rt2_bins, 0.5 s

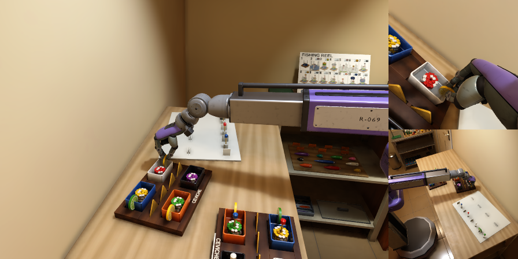R 823 -45 67, 4 -1 -100, 100 3 4, 1, tips 15 39 122, 24 56 121, 6 54 123, -8 29 65, -17 31 57. Base. Camera 536 736 599, 20 -86 -46, -97 -23 1

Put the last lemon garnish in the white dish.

0 128 128 129 128 128 128 245 128 117 131 129 133 129 128 134 130 128 128 128 128 128 128 128 128 128
